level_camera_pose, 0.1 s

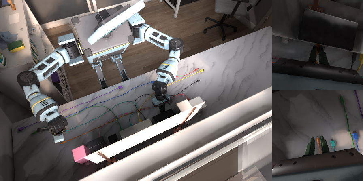R -490 985 222, -39 90 -18, -43 -1 90, 19. L 180 1027 429, 18 91 -38, -91 0 -42, 9. Base. Camera 1069, 0 87 50, 100 0 0
R378746306461590482457499590019 L545757357518591462409500458009 B500500500

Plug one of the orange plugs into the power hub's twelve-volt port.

L545757357518590461409500458019
